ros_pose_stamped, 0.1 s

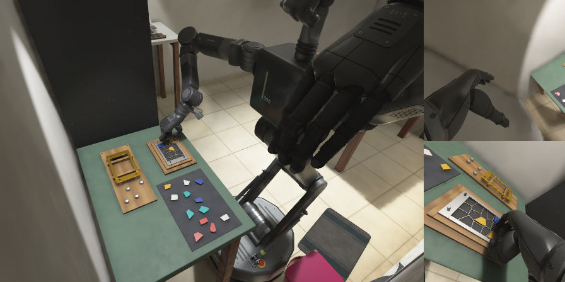R 366 -267 14, 3 0 -100, 100 -1 3, 7, tips 18 31 106, 18 62 108, 6 44 65, -10 42 57, -22 41 52. L 454 400 578, 0 0 -100, -100 0 0, 96, tips 15 12 123, 21 -106 124, 4 -106 125, -13 -107 122, -28 -104 102. Base. Camera 689 528 756, -43 -63 -65, -85 52 6
right_pose: {position: {x: 0.3665, y: -0.2672, z: 0.0144}, orientation: {x: 0.709, y: 0.705, z: 0.012, w: 0.010}}
right_gripper: {position: 0.0071}
right_thumb: {thumb_x: 0.0178, thumb_y: 0.0309, thumb_z: 0.1065}
right_index: {index_x: 0.0181, index_y: 0.0616, index_z: 0.1082}
right_middle: {middle_x: 0.0064, middle_y: 0.0444, middle_z: 0.0647}
right_ring: {ring_x: -0.0097, ring_y: 0.0420, ring_z: 0.0575}
right_little: {little_x: -0.0217, little_y: 0.0412, little_z: 0.0521}
left_pose: {position: {x: 0.4544, y: 0.3996, z: 0.5782}, orientation: {x: 0.707, y: -0.707, z: 0.001, w: 0.001}}
left_gripper: {position: 0.0960}
left_thumb: {thumb_x: 0.0150, thumb_y: 0.0120, thumb_z: 0.1231}
left_index: {index_x: 0.0211, index_y: -0.1056, index_z: 0.1242}
left_middle: {middle_x: 0.0040, middle_y: -0.1062, middle_z: 0.1253}
left_ring: {ring_x: -0.0126, ring_y: -0.1069, ring_z: 0.1215}
left_little: {little_x: -0.0282, little_y: -0.1044, little_z: 0.1022}
base: {forward: 0.0000, left: 0.0000, turn_left: 0.000}

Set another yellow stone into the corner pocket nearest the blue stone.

right_pose: {position: {x: 0.3665, y: -0.2674, z: 0.0139}, orientation: {x: 0.709, y: 0.705, z: 0.012, w: 0.010}}
right_gripper: {position: 0.0072}
right_thumb: {thumb_x: 0.0178, thumb_y: 0.0299, thumb_z: 0.1065}
right_index: {index_x: 0.0181, index_y: 0.0626, index_z: 0.1082}
right_ring: {ring_x: -0.0097, ring_y: 0.0418, ring_z: 0.0576}
right_little: {little_x: -0.0214, little_y: 0.0413, little_z: 0.0521}
left_pose: {position: {x: 0.4547, y: 0.3996, z: 0.5781}, orientation: {x: 0.707, y: -0.707, z: 0.001, w: 0.002}}
base: {forward: -0.0001, left: -0.0002, turn_left: 0.000}
